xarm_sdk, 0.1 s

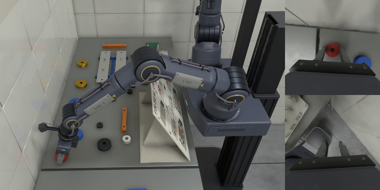R 29 -441 1043, 0 -1 -100, -65 -76 0, 43. L 696 299 878, 34 1 -94, 0 -100 -1, 46. Base. Camera 405 976 1759, -2 -76 -65, -100 3 0
right.set_servo_cartesian([29.4, -440.8, 1042.9, 179.8, -0.2, -40.2])
right.set_gripper_position(332)
left.set_servo_cartesian([696.3, 299.4, 877.7, -179.6, -19.8, -0.3])
left.set_gripper_position(358)
base.move(0.0, 0.0, 0.0)

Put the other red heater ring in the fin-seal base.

left.set_servo_cartesian([696.2, 299.2, 880.2, -179.6, -20.2, -0.3])
left.set_gripper_position(284)
base.move(0.0, -0.1, 0.0)
